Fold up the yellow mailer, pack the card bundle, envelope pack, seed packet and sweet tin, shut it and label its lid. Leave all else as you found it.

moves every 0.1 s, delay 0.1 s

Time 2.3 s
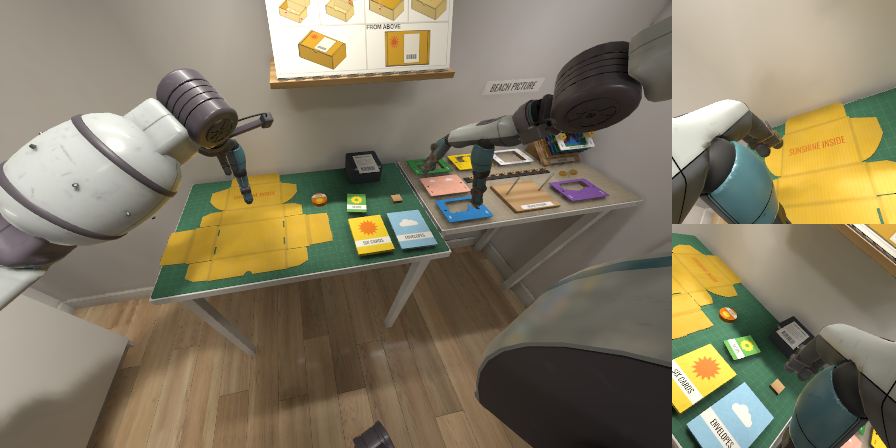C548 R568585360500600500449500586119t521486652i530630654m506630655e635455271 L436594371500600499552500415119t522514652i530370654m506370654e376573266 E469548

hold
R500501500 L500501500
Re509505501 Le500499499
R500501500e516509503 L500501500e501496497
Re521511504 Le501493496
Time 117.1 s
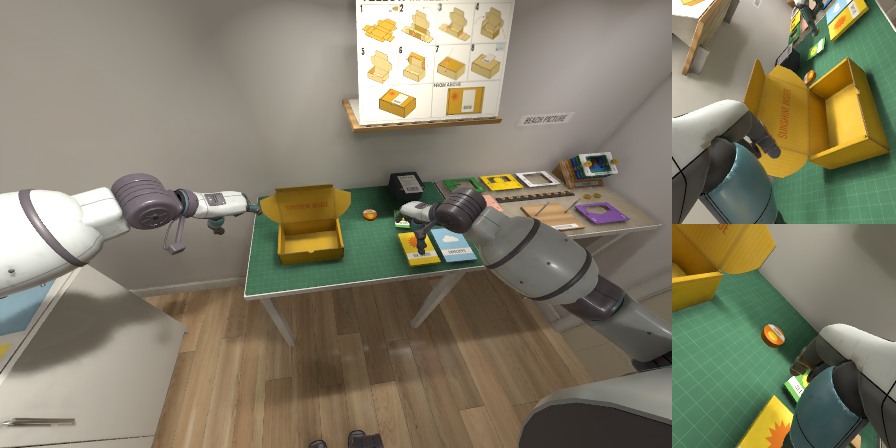C549 R564651372509599504467499594085t521486652i521629653m509555593e647611264 L427628365486591538415509448068t521502653i521382655m509445593e336561250 E491549

R529511496499518500500 L483512501498511508500
R518506498500512499500 L490508501499507505500
L497503500500502502500
hold
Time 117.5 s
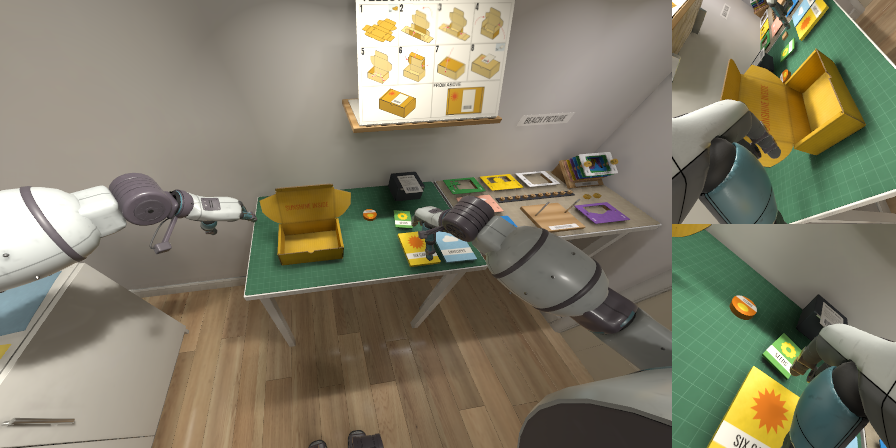C549 R574654370509600502488499599085t521486652i521629653m509555593e649612258 L421632366484591539409501460068t521502653i521382655m509445593e336559250 E491549

L500500500
hold
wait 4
Rt500499500i501502499
Rt500493498i502509497m499503511
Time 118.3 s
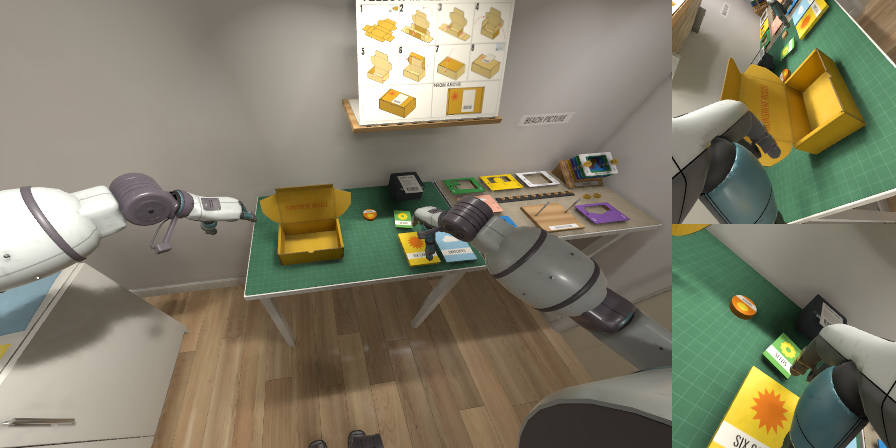C549 R574654370510599502487500599085t521486652i521629653m509555593e649612258 L421632366483591539409500459068t521502653i521382655m509445593e336559250 E491549

Rt498485493i504520489m498526536
Rt502477486i506527482m497571545
Rt500477482i506522482m498593526
Rt501485486i504511490m499577502
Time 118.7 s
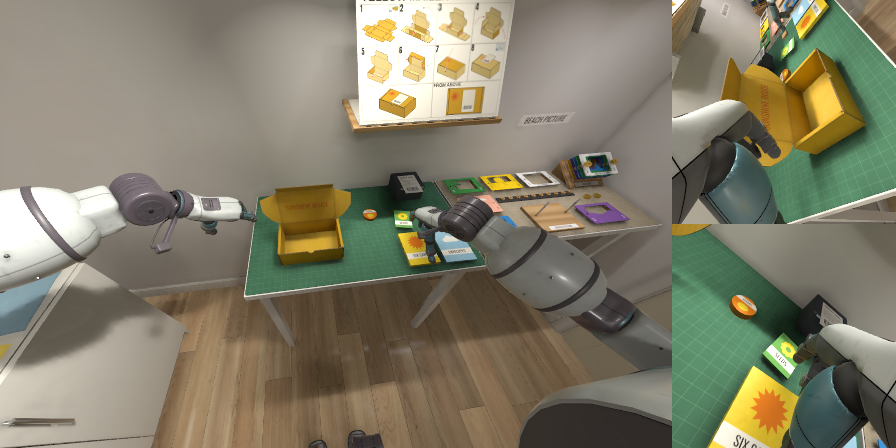C549 R573654370510599502487500599119t521466642i527650640m506600639e649612258 L421632366483591539409500459068t521502653i521382655m509445593e336559250 E491549

Rt501493491i502506493m500539491
Rt500497496m500515493
hold
Li500499500
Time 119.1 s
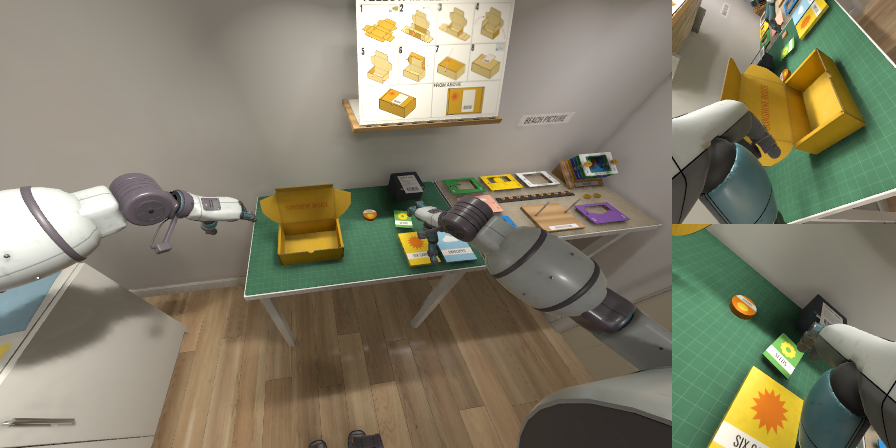C549 R573654370510599502487500599119t522456630i529659631m505659632e649612258 L421632366483591539409500459068t521502653i521382655m509445593e336559250 E491549

Lt500502501i502497500m499500509
Lt500506500i505493500m498493532
Lt500509499i507491499m497462554
Lt500509498i506493499m497436548
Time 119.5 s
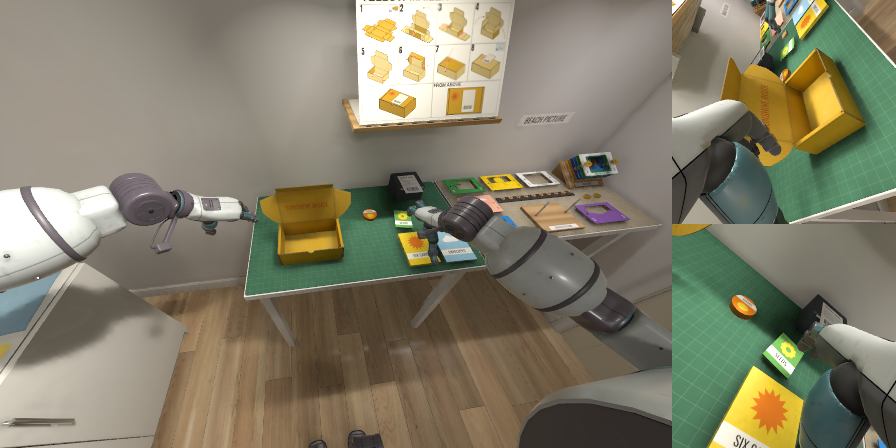C549 R574654370510599502487500599119t521455630i529659630m505661631e649612258 L421632366483591539409500459076t521506653i525376655m508443616e336559250 E491549

Lt500506499i504495499m497442526
Lm502467506
Lm501481500
hold
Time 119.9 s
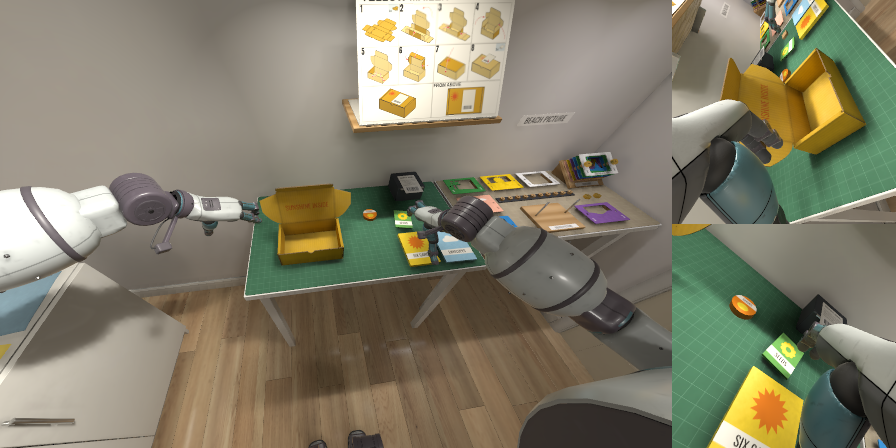C549 R574654370510599502487500599119t521455630i529659630m505661631e649612258 L421632366483591539409500459119t521514652i530370653m505379655e336559250 E491549

Rt500501501i500500501m500499501 Lt500499500i500504501m500501500
R500504500t500505504i500496505m500496505 Lt500496501i500508501m500509500
R499508500t500508508i500493508m500492508 Lt500493501i500510501m500512500
R499512499t500510509i500490509m500490509 Lt500491501i500510500m500511500
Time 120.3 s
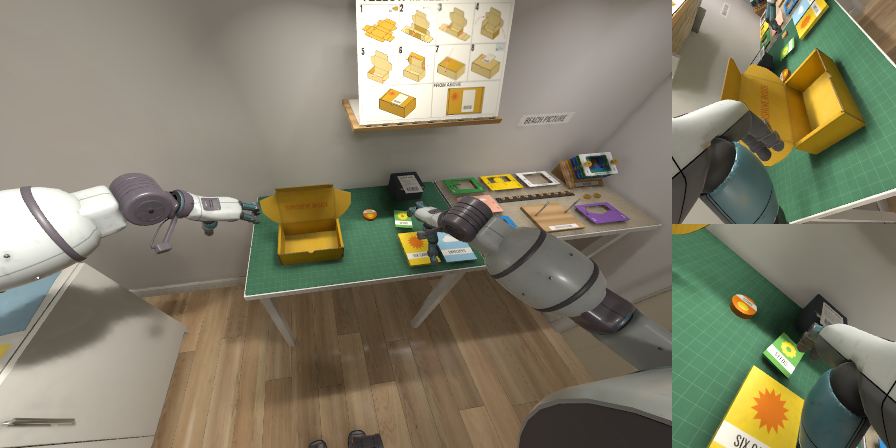C549 R574656370510599502487500599119t521458632i529658633m505658634e649612258 L421632366483591539409500459113t521511652i530377655m506379655e336559250 E491549

R499512499t500508507m500494505 Lt500490501i500510500m500511500
R499512499500499500500i501493505m500495505 Lt500490500i500510500m500511500
R499511500m500495504 Lt500489500i500510500m500511500
R500512500i500496503m500495504 Lt500489500i500510500m500511500
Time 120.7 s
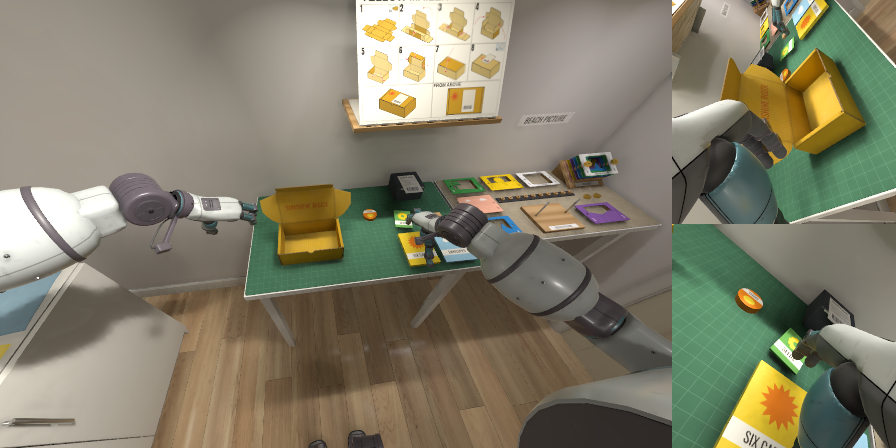C549 R573661370510599502487500599119t521467640i530648642m505649642e647614257 L421632366483591539409500459087t521498653i530390655m506393655e336559250 E491549

R499512500t500501500 Lt500489500i500511500m500511500
R499514500t500501501 Lt500489500i500511500m500505500
R499516500t500502501 Lt500490500i500505500m500504500
R500512499 Lt500501500i500501500m500501500
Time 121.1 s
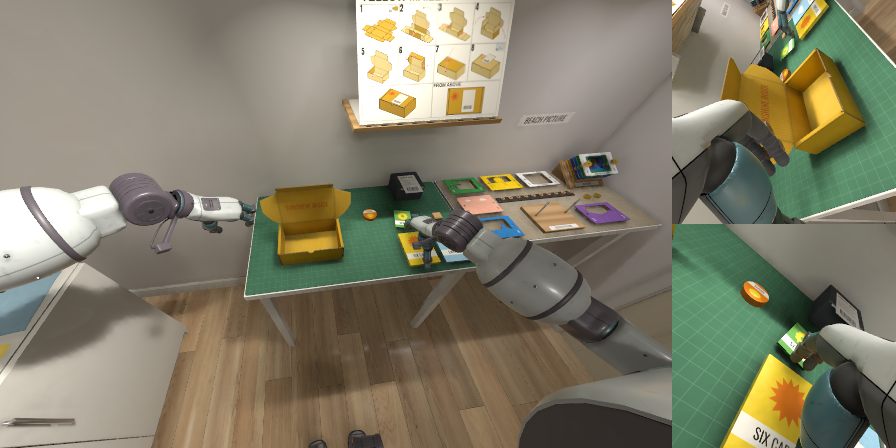C549 R573666370510599502487500599119t521468641i530645644m505645645e646616256 L421632366483591539409500459061t521485653i530403655m506404655e336559250 E491549

R500505499 Lt500498500i500503500m500503500
Ri500499500m500499500 L500499499t500499500i500502500m500501500
Rt500502501i500496502m500497501 Lt500495500
Ri500498502m500498502 L500500500i500502500
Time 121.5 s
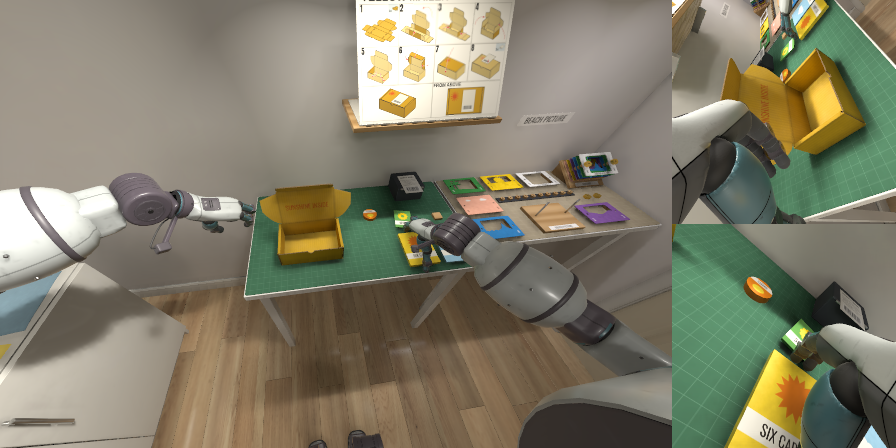C549 R573668370510599502487500599119t521470642i530643645m505644645e646617255 L421632365483591539409500459056t521482653i530405655m506406655e336559250 E491549

Rt500505503i500496503m500495504 Lt500499500i501500500m500499500
Rt500507505i500494505m500493506 Lt500499500i500499500
Rt500510506i500491506m500490506 Lt500499500i500499500
Rt500509506i500491505m500494503
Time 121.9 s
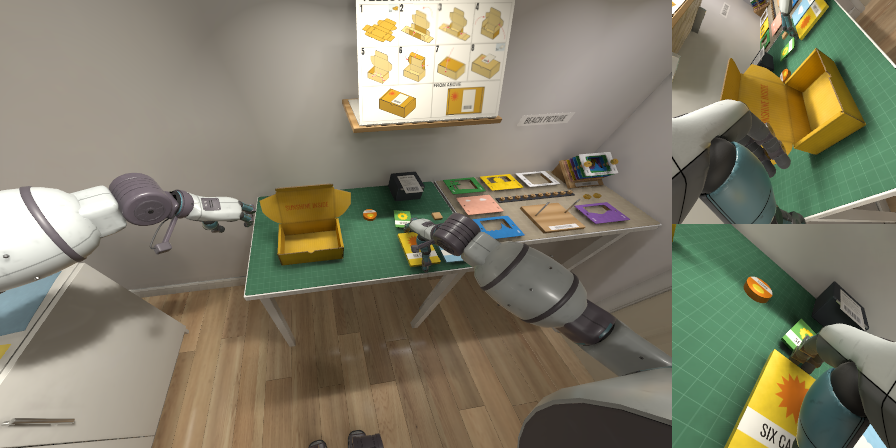C549 R573668370510599502487500599119t521476646i530639649m506638651e646617255 L421632365483591539409500459054t521480653i530405655m506405655e336559250 E491549

Ri500501499m500494503
Rt500499498i500495502m500498500
Rt501505499i500491503m500496500
Rt501509501i500487504m500495500
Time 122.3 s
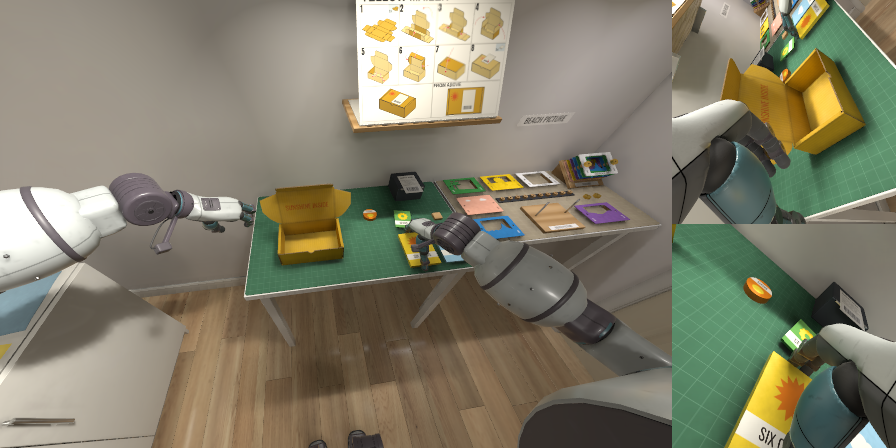C549 R573668370510599502487500599119t521477648i530636651m506635653e646617255 L421632365483591539409500459054t521479653i530405655m506405655e336559250 E491549

Rt500511502i500490503
Rt499512503i500489504m500494501
Rt499510503
Ri500487505m500493502
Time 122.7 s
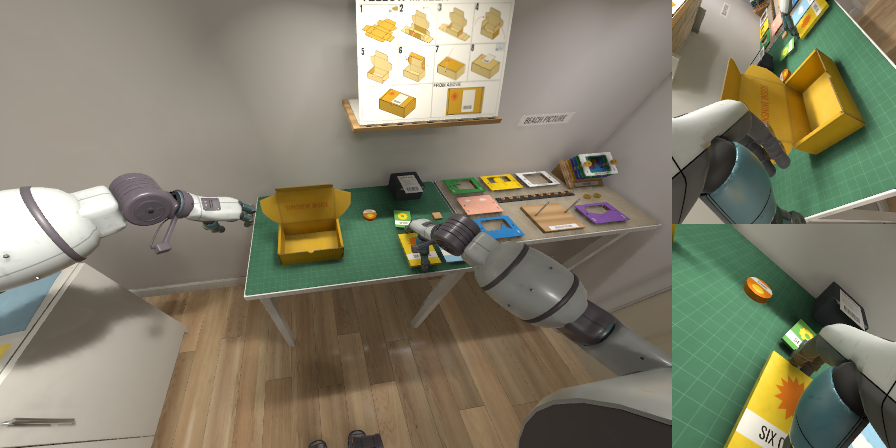C549 R573668370510599502487499599119t522480648i530636651m506635652e646617255 L421632365483591539409500459054t521479653i530405655m506405655e336559250 E491549

Rt498509502i500486505
R500500501499500500500
R500490501499499500500
R499474501
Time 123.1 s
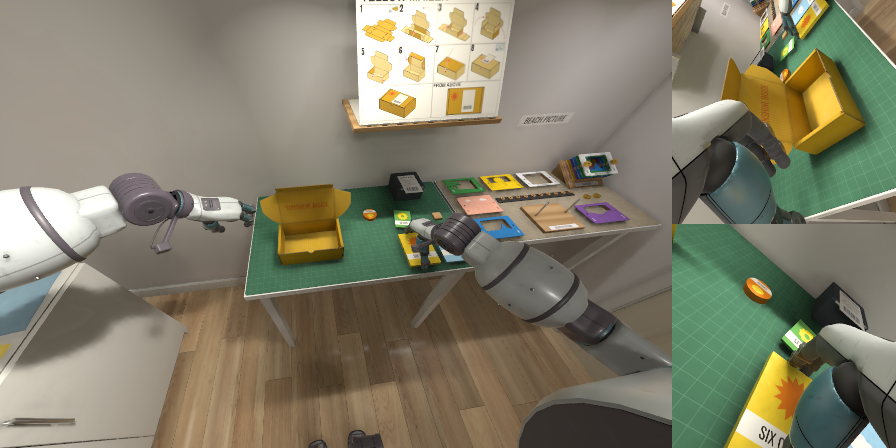C549 R573668370510600502486500599119t522480648i530636651m506635653e646617255 L421632365483591539409500459054t521479653i530405655m506405655e336559250 E491549

R492468502500495500500
R483473502500490500500
R475482502500485500500
R470487503500482500500
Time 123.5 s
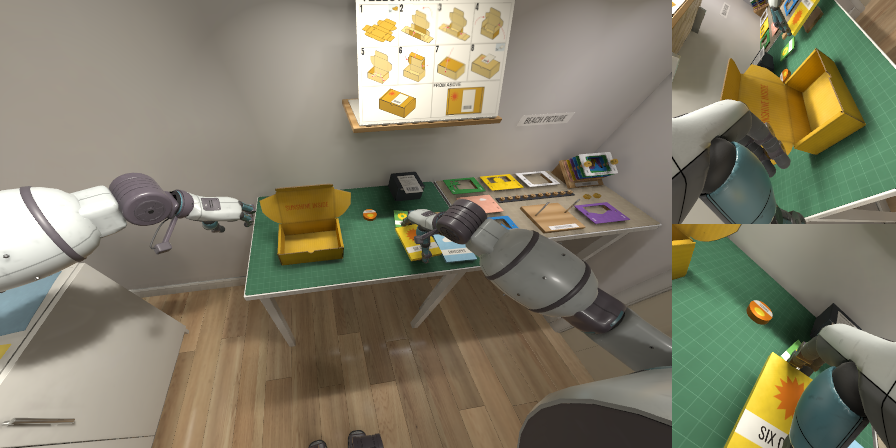C549 R568656370510599503476500597119t522481648i530636651m506635653e647613259 L421632365483591539409500459054t521479653i530405655m506405655e336559250 E491549

R468491503499481500500
R467491503499481501500
R466491503500480501500
R466492503500480501500
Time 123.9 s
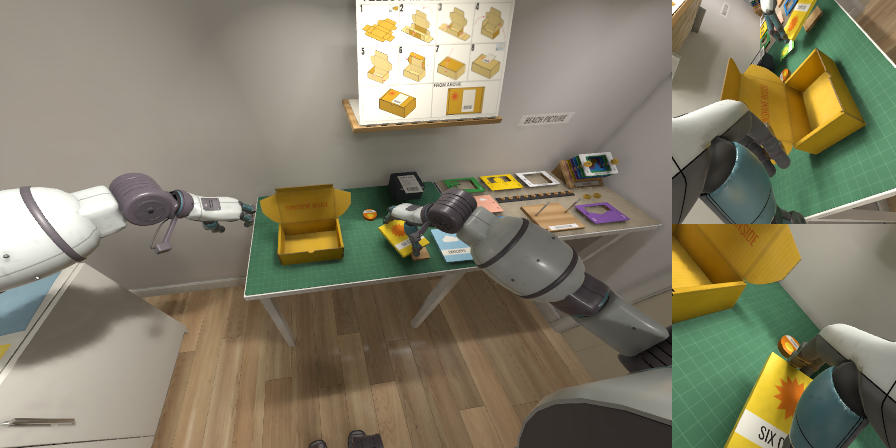C549 R554652372509599505450500587119t522481648i530636651m506635653e645613267 L421632365483591539409500459054t521479653i530405655m506405655e336559250 E491549

R466491503500480501500
R467491503500480501500
R467491503500480500500
R466492503500480500500
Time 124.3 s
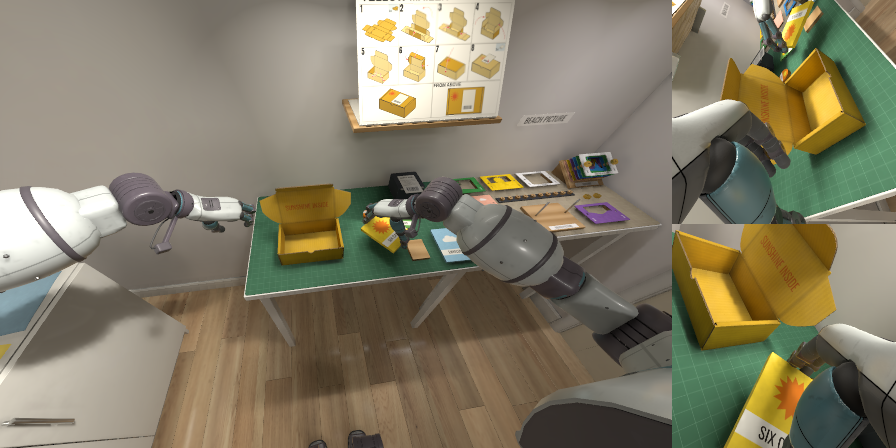C549 R538648373507599508425500566119t522481648i530636651m506635653e639613279 L421632365483591539409500459054t521479653i530405655m506405655e336559250 E491549

R464493503500481501500
R461495502499481501500
R456497501499480501500
R451499501500480500500
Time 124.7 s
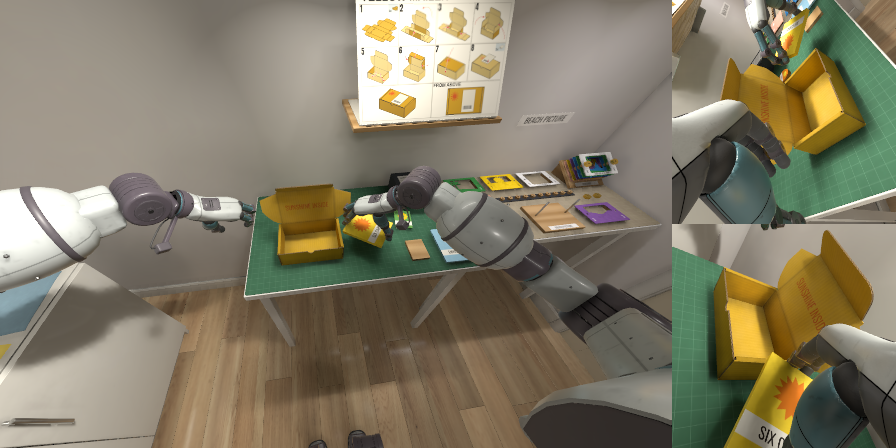C549 R524646374504599509411500545119t522481648i530636651m506635653e632614287 L421632365483591539409500459054t521479653i530405655m506405655e336559250 E491549

R448501501500481500500
R446502500500481500500
R445503499500480501500
R445503500500480501500
